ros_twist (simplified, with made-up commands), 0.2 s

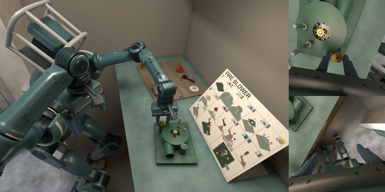R 277 -221 303, -1 0 -100, -35 -94 0, 110. L 509 -13 86, -1 0 -100, -96 -27 1, 35. Base. Camera 517 -555 733, -13 73 -67, 98 18 1

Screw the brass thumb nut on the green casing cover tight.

right_twist: {linear: {x: 0.000, y: 0.000, z: 0.000}, angular: {x: 0.00, y: 0.00, z: 0.00}}
right_gripper: {position: 0.110}
left_twist: {linear: {x: -0.003, y: -0.003, z: -0.003}, angular: {x: 0.00, y: 0.00, z: 0.53}}
left_gripper: {position: 0.035}
cmd_vel: {linear: {x: 0.000, y: 0.000}, angular: {z: 0.00}}
